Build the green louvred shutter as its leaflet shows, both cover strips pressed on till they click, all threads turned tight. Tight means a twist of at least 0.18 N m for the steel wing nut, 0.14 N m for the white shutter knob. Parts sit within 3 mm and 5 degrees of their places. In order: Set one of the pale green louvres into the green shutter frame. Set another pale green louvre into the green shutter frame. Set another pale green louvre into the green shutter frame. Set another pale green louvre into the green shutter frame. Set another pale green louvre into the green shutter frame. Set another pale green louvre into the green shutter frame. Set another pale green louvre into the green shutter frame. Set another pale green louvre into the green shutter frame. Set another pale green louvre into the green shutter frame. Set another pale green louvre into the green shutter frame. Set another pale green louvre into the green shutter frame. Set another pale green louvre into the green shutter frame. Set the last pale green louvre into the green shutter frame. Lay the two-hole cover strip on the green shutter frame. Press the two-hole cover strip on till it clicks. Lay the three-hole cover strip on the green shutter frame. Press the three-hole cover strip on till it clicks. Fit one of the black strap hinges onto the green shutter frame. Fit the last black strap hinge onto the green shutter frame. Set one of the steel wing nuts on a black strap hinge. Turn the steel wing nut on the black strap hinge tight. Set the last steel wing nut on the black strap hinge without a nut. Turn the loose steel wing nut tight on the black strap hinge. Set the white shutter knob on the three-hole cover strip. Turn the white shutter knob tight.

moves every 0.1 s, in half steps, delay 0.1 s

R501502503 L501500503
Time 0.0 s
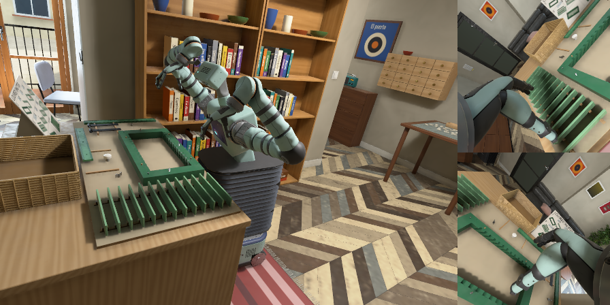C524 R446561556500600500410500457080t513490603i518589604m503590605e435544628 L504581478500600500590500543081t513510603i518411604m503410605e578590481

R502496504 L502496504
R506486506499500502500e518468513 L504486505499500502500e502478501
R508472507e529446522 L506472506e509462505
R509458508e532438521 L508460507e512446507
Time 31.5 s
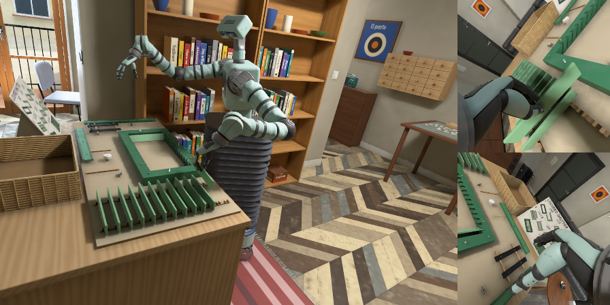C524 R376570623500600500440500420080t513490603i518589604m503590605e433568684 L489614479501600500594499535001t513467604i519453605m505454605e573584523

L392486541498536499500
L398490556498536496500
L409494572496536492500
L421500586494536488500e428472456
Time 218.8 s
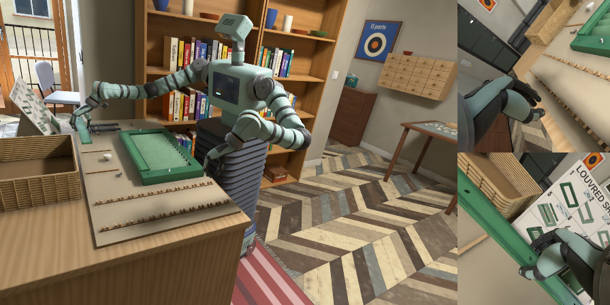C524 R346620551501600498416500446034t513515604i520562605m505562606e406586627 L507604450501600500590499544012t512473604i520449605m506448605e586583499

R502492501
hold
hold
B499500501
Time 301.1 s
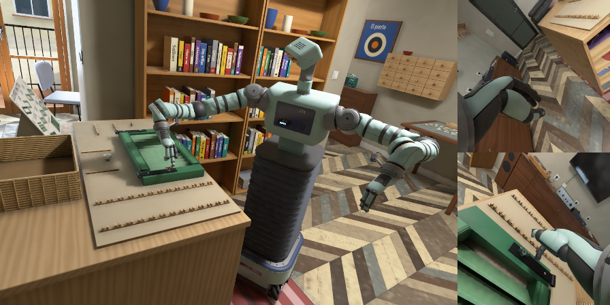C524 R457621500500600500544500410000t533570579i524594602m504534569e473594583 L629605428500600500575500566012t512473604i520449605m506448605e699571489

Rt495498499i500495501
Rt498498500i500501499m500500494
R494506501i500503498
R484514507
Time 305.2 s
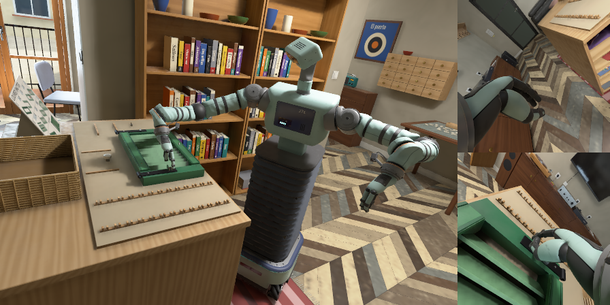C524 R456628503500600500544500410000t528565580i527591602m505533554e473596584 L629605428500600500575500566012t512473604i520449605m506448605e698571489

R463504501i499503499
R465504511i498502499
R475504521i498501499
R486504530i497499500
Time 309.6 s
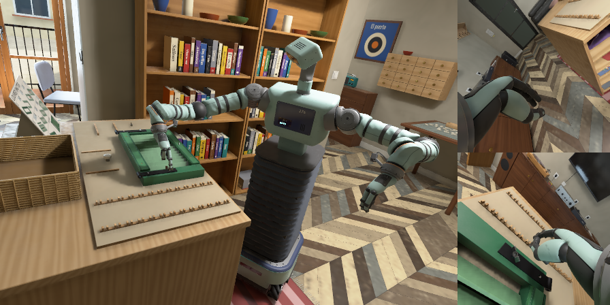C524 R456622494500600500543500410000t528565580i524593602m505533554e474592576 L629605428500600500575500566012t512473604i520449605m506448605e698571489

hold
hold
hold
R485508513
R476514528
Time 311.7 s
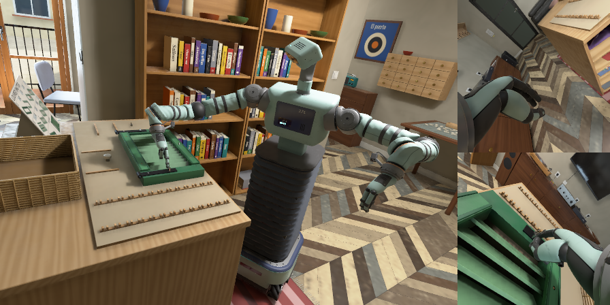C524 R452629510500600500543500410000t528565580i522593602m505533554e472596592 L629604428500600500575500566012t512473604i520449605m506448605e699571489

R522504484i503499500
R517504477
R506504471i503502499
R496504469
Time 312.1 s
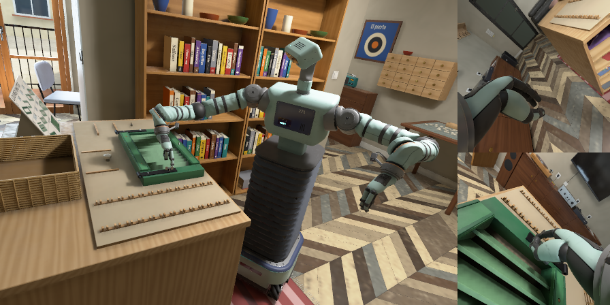C524 R457629507500600500544500410000t528565580i524587603m505533554e472597589 L629604428500600500576500566012t512473604i520449605m506448605e698571489

R483504472
R474504476i500505498
R468504487i500505498
R465504499
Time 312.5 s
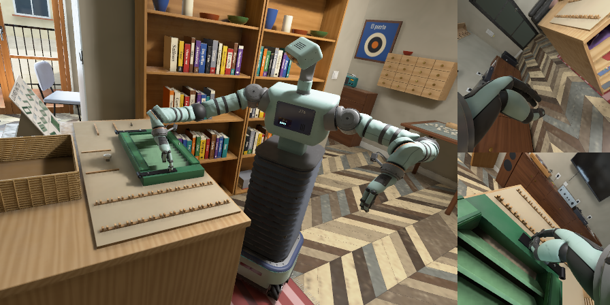C524 R454629502501600500544500410000t528565580i527591602m505533554e473596583 L629604428500600500575500566012t512473604i520449605m506448605e698571489

R469504510
R474504515i498502500
R482504510i497501500
R489504504i497500501
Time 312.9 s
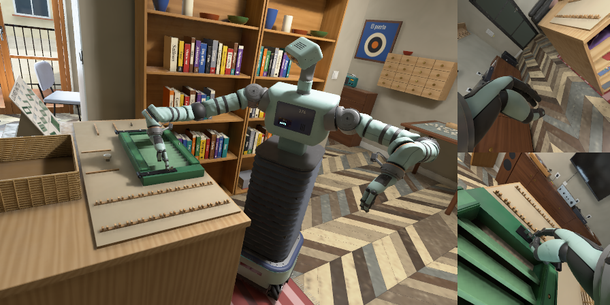C524 R449629504500600500544500410000t528565580i528598599m505533554e473595583 L629604428500600500575500566012t512473604i520449605m506448605e699571489

Ri496498501
Ri496497502
R495502497i497496502
R495490493i498492504
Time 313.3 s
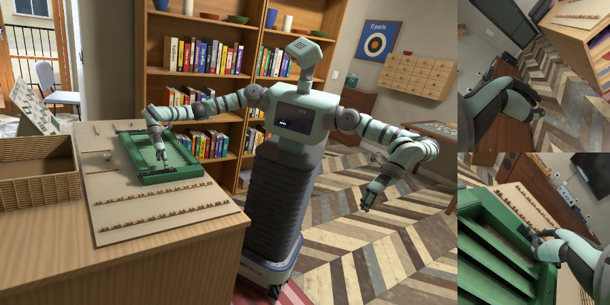C524 R449629505500600500544500410000t528565580i524599599m505533554e473595584 L629604428500600500575500566012t512473604i520449605m506448605e698571489

R499476484i499493503
R515476464i500494503
R527484450i501497501
R524492454i501500500
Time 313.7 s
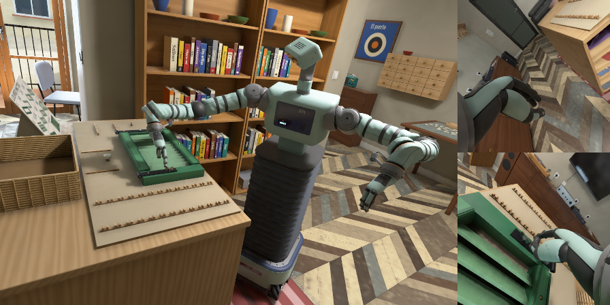C524 R452624499500600500544500410000t528565580i523592603m505533554e473592579 L629604428500600500575500566012t512473604i520449605m506448605e698571489

R515496464i501501499
R506500481
hold
hold
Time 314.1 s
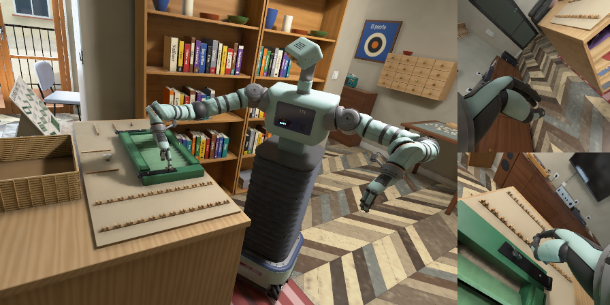C524 R456622494500600500544500410000t528565580i524592602m505533554e474592576 L629605428500600500575500566012t512473604i520449605m506448605e698571489

hold
Rt497499503i494492503m500498506
Rt493484516i494484503m500501511
Rt493473521m500502512
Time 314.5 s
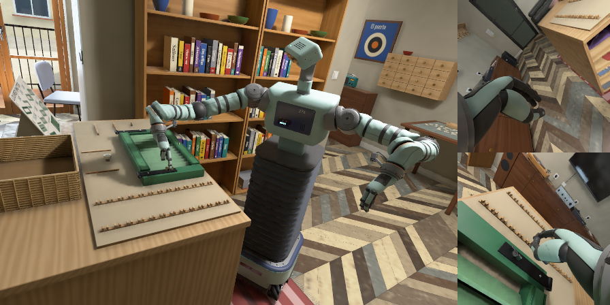C524 R456622494500600500544500410000t526564582i521588604m505532557e474592576 L629604428500600500575500566012t512473604i520449605m506448605e699571489

Rt495474517m500504512
Rt497475510m500506512
Rt498481505m500507512
Rm500506510
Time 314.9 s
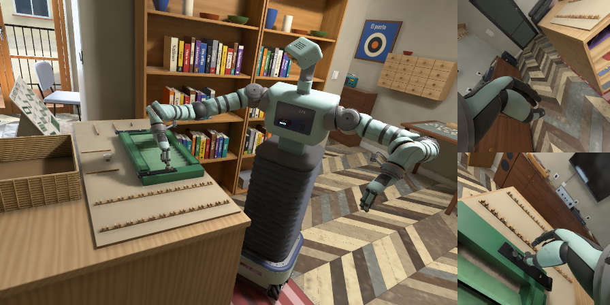C524 R456622494500600500544500410010t520534602i518576605m505537574e474592576 L629604428500600500575500566012t512473604i520449605m506448605e699571489

Rm499504508
Rt499496501m499502507
Rm500501506
Rm500501506
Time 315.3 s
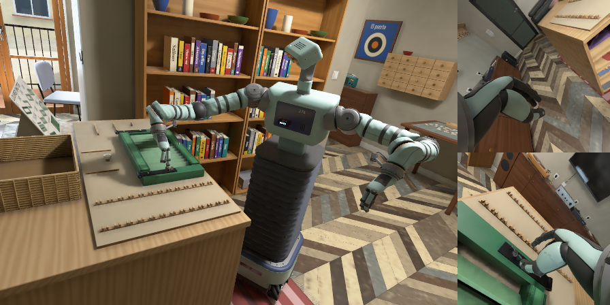C524 R456622494500600500544500410022t519524604i518576605m504542585e474592576 L629604428500600500575500566012t512473604i520449605m506448605e699571489

Rm500502506
R495504497500502500500m500502506
R500506498500514500500m500502506
R508508502500526500500m500503506
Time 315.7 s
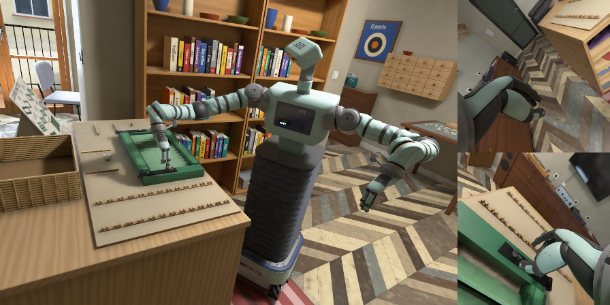C524 R456622494500600500542500409024t519523605i518576605m504544593e474593577 L629604428500600500575500566012t512473604i520449605m506448605e698571489

R511508504500536500500m500503506
R513510505500544500500m500504505
R513512505500544500500m500504505e494508540
R512516502498538498500m499504505
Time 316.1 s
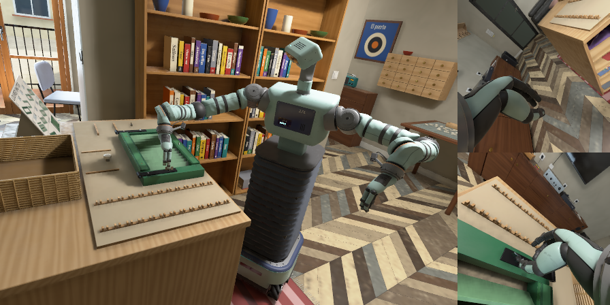C524 R460624495499600500513501401026t519523605i518576605m504549600e472595586 L629604428500600500575500566012t512473604i520449605m506448605e699571489

R504522499498522498500m499504504
R498526498
R496520499
R496510499
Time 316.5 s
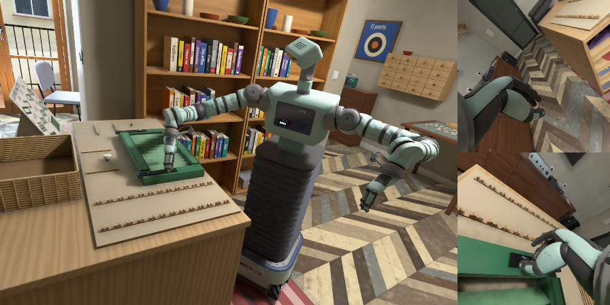C524 R461627495500600500500500400029t519523605i518576605m503553605e473598588 L629605428500600500575500566012t512473604i520449605m506448605e698571489

hold
hold
Rt500511500m500494501
Rt500512499
hold
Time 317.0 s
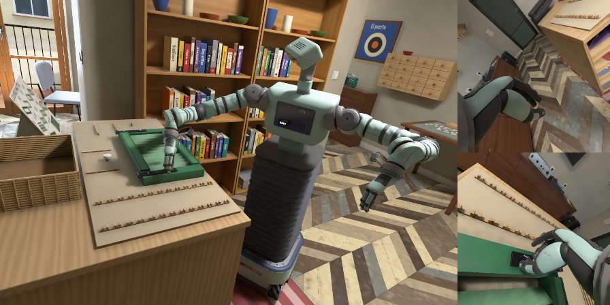C524 R461628495500600500500500400023t519528605i518576605m503551606e473598588 L629604428500600500575500566012t512473604i520449605m506448605e698571489

Rt500507498m501497499
Rt501511497m501495498
Rt501515495m501493497
Rt500518493m500492496
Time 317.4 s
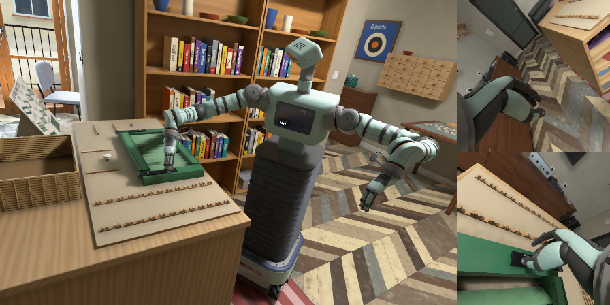C524 R461628496500600500500500400016t519533604i518576605m504548606e473598588 L629604428500600500575500566012t512473604i520449605m506448605e698571489

Rt499519491m500492496
Rt497516492
Rt497514492m500495498
hold
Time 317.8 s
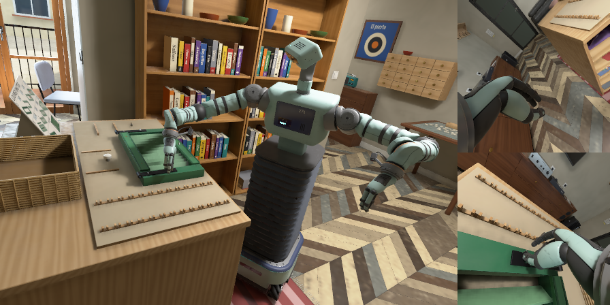C524 R461628496500600500500500400009t521538603i518576605m503545604e473598588 L629604428500600500576500566012t512473604i520449605m506448605e698571489

hold
Rt502483502m500511500
Rt504476502m501510499
Rt506473502m502510499
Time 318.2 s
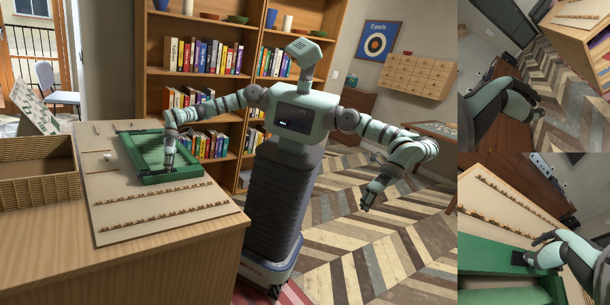C524 R461628496500600500500500400016t522533603i518576605m503548604e473598588 L629604428500600500575500566012t512473604i520449605m506448605e698571489

Rt500485501m501507500
Rt496500501m500502502
Rt494507501m499500502
Rt496508500m499498501
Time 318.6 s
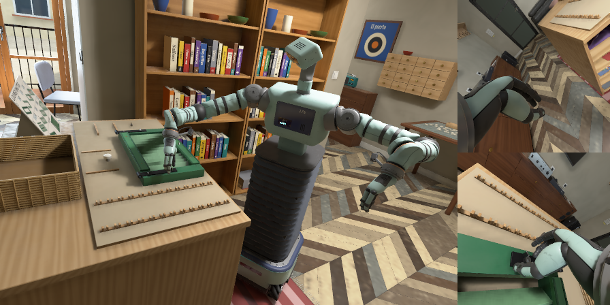C524 R462628495500600500500500400038t522515605i518576605m504556604e473598588 L629604428500600500575500566012t512473604i520449605m506448605e699571489

hold
hold
R494486499500498500500t499501500
R491472502500494500500
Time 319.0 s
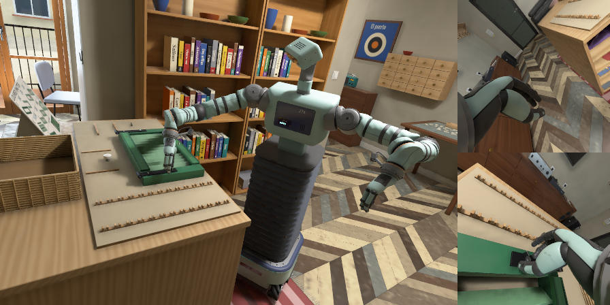C524 R461627495500600500500500400031t519522605i518576605m503555605e473597588 L629605428500600500575500566012t512473604i520449605m506448605e698571489

R483478515500478500500
R474492525500462500500
R470498527500456500500
R470500527500456500500
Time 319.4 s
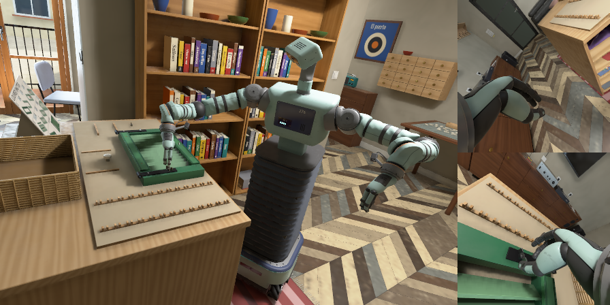C524 R458622500500600499520499402031t519522605i518576605m503555605e472594589 L629604428500600500575500566012t512473604i520449605m506448605e698571489

R475500521502464500500
R481502512502476498500
R489504506500488498500
R494504501500496500500
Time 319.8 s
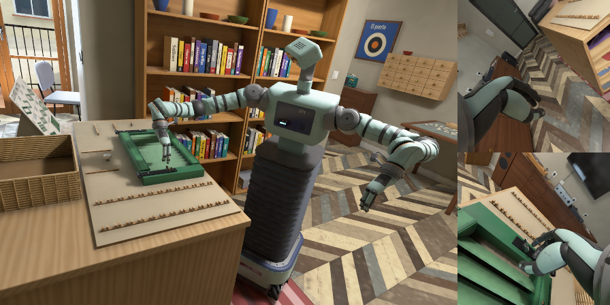C524 R454622504501600500543499410031t519522605i518576605m503555605e471593587 L629604428500600500575500566012t512473604i520449605m506448605e698571489

R494504499
hold
B500501500
B505507499
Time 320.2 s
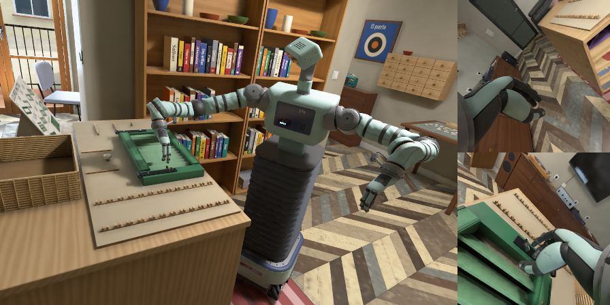C524 R454622504500600500544500410031t519522605i518576605m503555605e471593587 L629604428500600500575500566012t512473604i520449605m506448605e699571489

B512517498
B515523497
B513519498
B507509499
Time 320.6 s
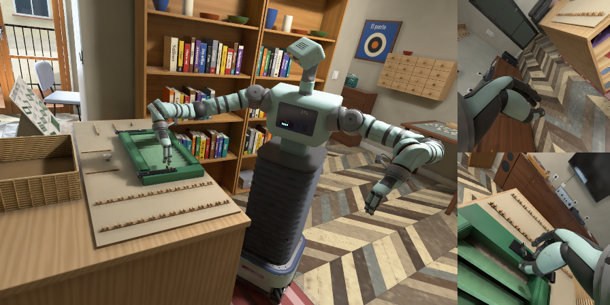C524 R458622497500600500543500410031t519522605i518576605m503555605e476593578 L632605419500600500576500565012t512473604i520449605m506448605e702572479

hold
hold
hold
hold
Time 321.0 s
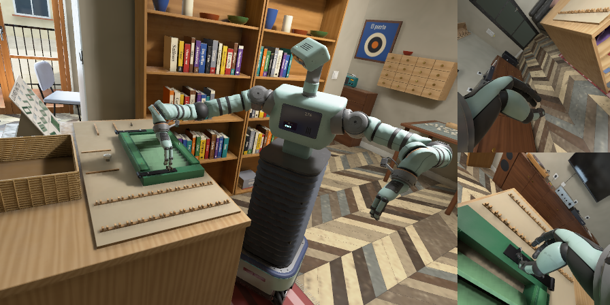C524 R457622498500600499543499410031t519522605i518576605m503555605e476593579 L631603420500600499576500565012t512473604i520449605m506448605e702571479

hold
hold
hold
hold
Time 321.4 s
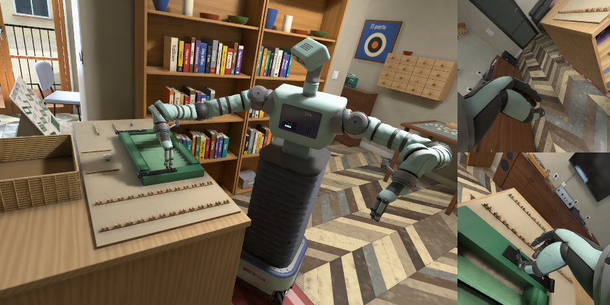C524 R458622496500600500543500410031t519522605i518576605m503555605e476593578 L632605418500600500576500565012t512473604i520449605m506448605e702571479

hold
R500504500500514500500 L495502497
R504504503500530500500
R505502507500540500500
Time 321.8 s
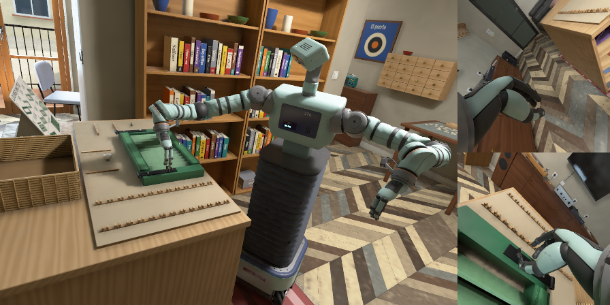C524 R458622497500600500536500407031t519522605i518576605m503555605e475593582 L632604418500600500576500565012t512473604i520449605m506448605e702571479

R504502511500546500500 L496502499
R506504511500548498500
R506502509500548498500
R507502507500548500500
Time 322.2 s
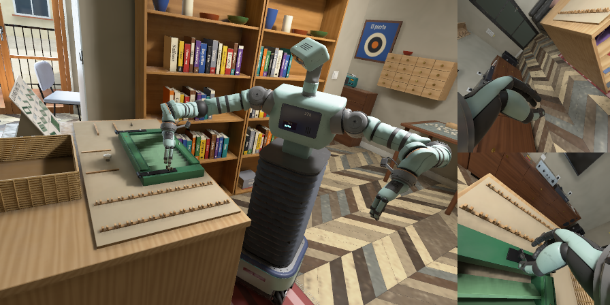C524 R461621499500600500501500400031t519522605i518576605m503555605e474592592 L632604419500600500576500565012t512473604i520449605m506448605e702571479

R506502509500548500500
R506502509500548500500
R506502509500548500500
R506502509500548500500e497490504
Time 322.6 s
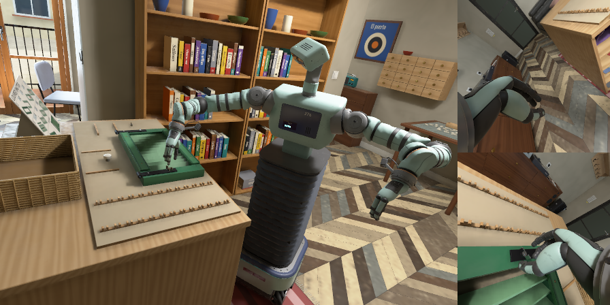C524 R463621502499600500464500407031t519522605i518576605m503555605e474589596 L632604418500600500576500565012t512473604i520449605m506448605e702571479

R504504509500546498500
R503504507500536498500
R501502504500526500500
R500502502500514500500
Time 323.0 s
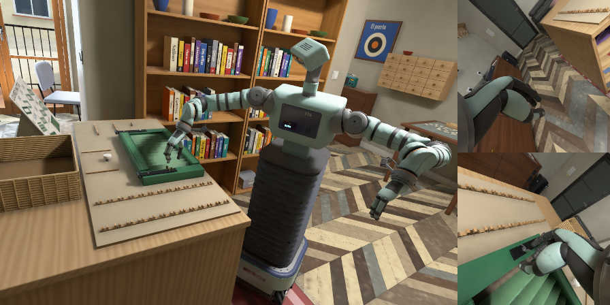C524 R465621504499600500437500422031t519522605i518576605m503555605e473589595 L632604418500600500576500565012t512473604i520449605m506448605e702571479

R498504500
hold
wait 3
R498506498
hold
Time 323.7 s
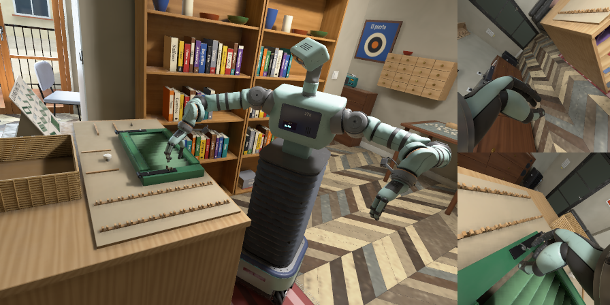C524 R465621504499600500435500424031t519522605i518576605m503555605e473589595 L632604418500600500576500565012t512473604i520449605m506448605e702571479

hold
hold
Rt500501500m500499500
hold
Rt500501500
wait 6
R489510484
R482518468
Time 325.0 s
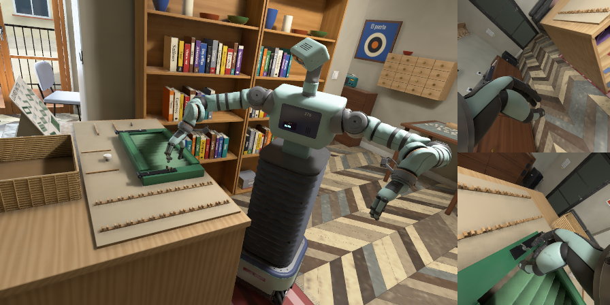C524 R465621503499600500435500424029t519523605i518576605m503554605e474589594 L632604418500600500576500565012t512473604i520449605m506448605e702571479

R480522459
R481526462500500498500
R486528477
R493526493
